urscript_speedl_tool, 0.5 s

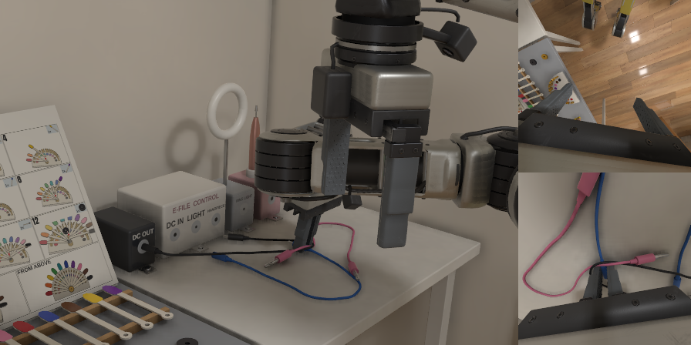R 104 540 1280, -15 98 12, -64 0 -77, 10. L 95 217 602, 0 100 0, 28 0 -96, 110. Base. Camera 555, 1 31 95, 100 -5 0

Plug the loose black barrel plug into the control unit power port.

speedl(in_tool([0.003, -0.001, -0.001, 0.00, 0.00, 0.00]), a=5) # right
rq_move(255) # right
speedl(in_tool([0.000, 0.000, 0.000, 0.00, 0.00, 0.00]), a=5) # left
rq_move(0) # left
set_base([0.000, 0.000, 0.000])
